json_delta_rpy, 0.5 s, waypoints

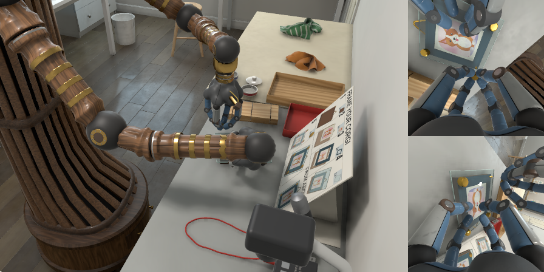R 747 -137 55, -15 73 -67, 59 61 53, 29, tips 0 -24 179, 24 0 179, 0 24 179, -24 0 178. L 655 -48 81, 0 0 -100, -22 -97 0, 13, tips 0 14 178, 17 0 179, 0 -18 179, -15 0 179. Base. Camera 772 -1023 822, -14 76 -63, 98 20 2

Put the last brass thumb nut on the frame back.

{"right": {"position": {"x": 0.1, "y": 0.0, "z": -0.1}, "thumb": {"thumb_x": 0.0, "thumb_y": -0.2, "thumb_z": 0.3}, "index": {"index_x": 0.1, "index_y": 0.0, "index_z": 0.0}, "middle": {"middle_x": 0.0, "middle_y": -0.1, "middle_z": 0.0}, "ring": {"ring_x": -0.8, "ring_y": 0.0, "ring_z": 0.3}}, "left": {"position": {"x": -1.1, "y": -1.3, "z": -23.3}, "rotation": {"roll": 0.2, "pitch": -0.1, "yaw": 18.0}, "grip": 0.00, "thumb": {"thumb_x": 0.0, "thumb_y": -7.6, "thumb_z": -4.2}, "index": {"index_x": -11.9, "index_y": -0.7, "index_z": -6.8}, "middle": {"middle_x": 0.0, "middle_y": 12.2, "middle_z": -6.7}, "ring": {"ring_x": 12.1, "ring_y": -0.9, "ring_z": -6.8}}}
